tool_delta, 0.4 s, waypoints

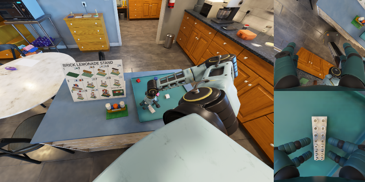R 93 630 341, 0 100 0, -84 0 -54, 34, tips 19 -25 109, 19 26 110, -19 25 109, -19 -25 109. L -465 80 -81, 0 100 0, 75 0 66, 112, tips 19 66 131, 19 -66 131, -19 -66 131, -19 66 131. Base. Head -41 52. Camera 645, 0 79 61, 100 0 0

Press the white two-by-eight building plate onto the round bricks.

R500500515500500500501t500499500i500500500m500499499r500501499 L499500500500500500500 B500500500 E501500
